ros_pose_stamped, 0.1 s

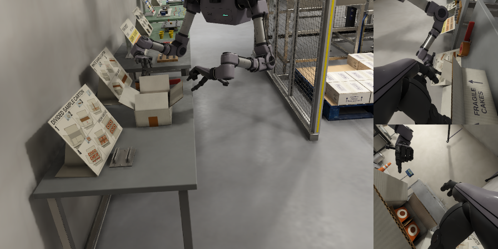R 558 -148 209, 44 47 -77, 21 77 60, 96, tips 16 -38 106, 29 132 104, 5 134 105, -19 133 102, -44 123 84. L 479 138 193, 59 -56 -57, 39 83 -41, 47, tips 15 -4 125, 24 -88 125, 5 -44 74, -11 -40 66, -27 -37 59. Base. Camera 1638 1347 814, -60 -66 -46, -71 70 -7
right_pose: {position: {x: 0.5579, y: -0.1477, z: 0.2094}, orientation: {x: 0.173, y: 0.923, z: 0.288, w: 0.186}}
right_gripper: {position: 0.0960}
right_thumb: {thumb_x: 0.0158, thumb_y: -0.0380, thumb_z: 0.1064}
right_index: {index_x: 0.0291, index_y: 0.1322, index_z: 0.1039}
right_middle: {middle_x: 0.0050, middle_y: 0.1336, middle_z: 0.1053}
right_ring: {ring_x: -0.0190, ring_y: 0.1332, ring_z: 0.1018}
right_little: {little_x: -0.0445, little_y: 0.1230, little_z: 0.0844}
left_pose: {position: {x: 0.4795, y: 0.1375, z: 0.1934}, orientation: {x: 0.103, y: 0.881, z: -0.277, w: 0.369}}
left_gripper: {position: 0.0467}
left_thumb: {thumb_x: 0.0154, thumb_y: -0.0044, thumb_z: 0.1248}
left_index: {index_x: 0.0243, index_y: -0.0884, index_z: 0.1255}
left_middle: {middle_x: 0.0050, middle_y: -0.0437, middle_z: 0.0738}
left_ring: {ring_x: -0.0113, ring_y: -0.0403, ring_z: 0.0660}
left_little: {little_x: -0.0270, little_y: -0.0372, little_z: 0.0592}
base: {forward: 0.0000, left: 0.0000, turn_left: 0.000}

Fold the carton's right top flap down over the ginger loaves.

right_pose: {position: {x: 0.5886, y: -0.1145, z: 0.2113}, orientation: {x: 0.178, y: 0.940, z: 0.245, w: 0.156}}
right_thumb: {thumb_x: 0.0152, thumb_y: -0.0375, thumb_z: 0.1064}
right_index: {index_x: 0.0290, index_y: 0.1322, index_z: 0.1037}
right_middle: {middle_x: 0.0050, middle_y: 0.1331, middle_z: 0.1048}
right_ring: {ring_x: -0.0188, ring_y: 0.1327, ring_z: 0.1013}
right_little: {little_x: -0.0446, little_y: 0.1252, little_z: 0.0811}
left_pose: {position: {x: 0.4801, y: 0.1390, z: 0.1939}, orientation: {x: 0.104, y: 0.881, z: -0.277, w: 0.369}}
left_gripper: {position: 0.0470}
left_thumb: {thumb_x: 0.0154, thumb_y: -0.0046, thumb_z: 0.1248}
left_index: {index_x: 0.0248, index_y: -0.0883, index_z: 0.1255}
left_middle: {middle_x: 0.0050, middle_y: -0.0430, middle_z: 0.0733}
left_ring: {ring_x: -0.0114, ring_y: -0.0403, ring_z: 0.0655}
left_little: {little_x: -0.0272, little_y: -0.0371, little_z: 0.0593}
base: {forward: 0.0001, left: 0.0002, turn_left: 0.000}
